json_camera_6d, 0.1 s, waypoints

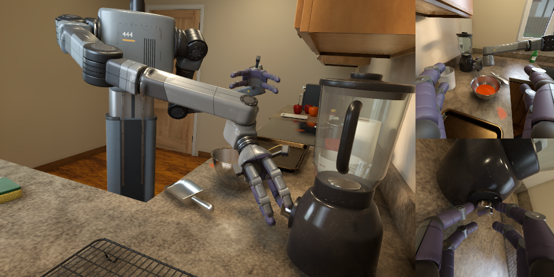R 154 158 604, 25 70 -67, -26 -62 -74, 39, tips 22 -30 176, 22 29 176, -22 25 175, -22 -25 175. L 186 -220 1103, -17 36 -92, -98 -13 13, 151, tips 22 88 176, 22 -88 176, -22 -88 176, -22 88 176. Camera 372, 7 -97 -25
{"right": {"position": [0.154, 0.158, 0.604], "rotation": [0.932, -0.361, -0.030, -0.263, -0.617, -0.742], "gripper": 0.039, "thumb": [0.022, -0.030, 0.176], "index": [0.022, 0.029, 0.176], "middle": [-0.022, 0.025, 0.175], "ring": [-0.022, -0.025, 0.175]}, "left": {"position": [0.186, -0.220, 1.103], "rotation": [0.075, -0.923, -0.377, -0.982, -0.135, 0.135], "gripper": 0.151, "thumb": [0.022, 0.088, 0.176], "index": [0.022, -0.088, 0.176], "middle": [-0.022, -0.088, 0.176], "ring": [-0.022, 0.088, 0.176]}}

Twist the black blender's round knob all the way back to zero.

{"right": {"position": [0.149, 0.153, 0.608], "rotation": [0.932, -0.361, -0.033, -0.264, -0.615, -0.743], "gripper": 0.066, "thumb": [0.022, -0.046, 0.176], "index": [0.022, 0.046, 0.176], "middle": [-0.022, 0.046, 0.176], "ring": [-0.022, -0.046, 0.176]}, "left": {"position": [0.186, -0.221, 1.104], "rotation": [0.075, -0.923, -0.377, -0.982, -0.134, 0.135], "gripper": 0.151, "thumb": [0.022, 0.088, 0.176], "index": [0.022, -0.088, 0.176], "middle": [-0.022, -0.088, 0.176], "ring": [-0.022, 0.088, 0.176]}}
